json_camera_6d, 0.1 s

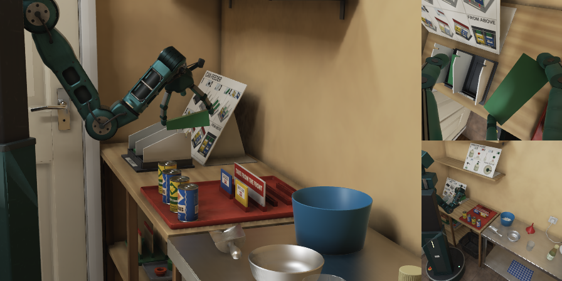R -77 -102 2187, 18 73 66, 14 64 -75, 148, tips 0 -81 153, 73 42 151, -73 42 151. Base. Camera 587, 1 -98 -22
{"arm": {"position": [-0.077, -0.102, 2.187], "rotation": [0.973, -0.231, -0.017, 0.140, 0.644, -0.752], "gripper": 0.148, "thumb": [0.000, -0.081, 0.153], "index": [0.073, 0.042, 0.151], "middle": [-0.073, 0.042, 0.151]}, "base": [0.000, 0.000, 0.000]}

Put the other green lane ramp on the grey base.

{"arm": {"position": [-0.106, -0.116, 2.241], "rotation": [0.956, -0.249, 0.153, 0.281, 0.634, -0.720], "gripper": 0.135, "thumb": [0.000, -0.081, 0.153], "index": [0.057, 0.033, 0.156], "middle": [-0.056, 0.032, 0.156]}, "base": [0.000, 0.000, 0.000]}
